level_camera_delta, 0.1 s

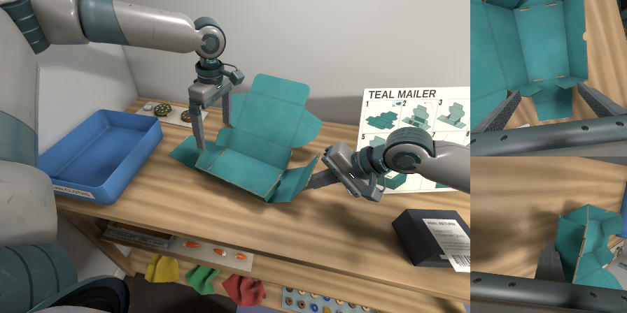R 194 478 369, -51 81 30, -70 -59 40, 0. L -59 402 516, 0 100 0, -50 0 -86, 128. Base. Head 24 44. Camera 526, 1 70 71, 100 -1 0

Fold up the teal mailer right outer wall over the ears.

R500500500 L497510503500499500500 B500500500 E501500
